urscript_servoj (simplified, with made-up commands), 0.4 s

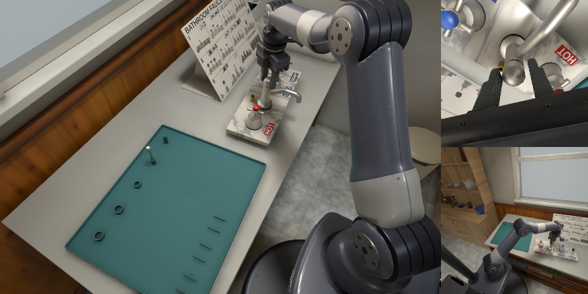R joints 44 52 56 0 73 77, 476 -404 150, 0 0 -100, -86 52 0, 38. Torso joints 498. Base. Camera 245 283 749, 31 -50 -81, -86 -51 -2
servoj([0.7730, 0.8999, 0.9728, 0.0037, 1.2663, 1.3402])
rq_move(166)
set_torso([0.498])
set_base([0.000, 0.000, 0.0000])

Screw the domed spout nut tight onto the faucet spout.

servoj([0.7752, 0.9028, 0.9683, 0.0072, 1.2688, 0.3792])
set_base([0.000, 0.000, -0.0001])
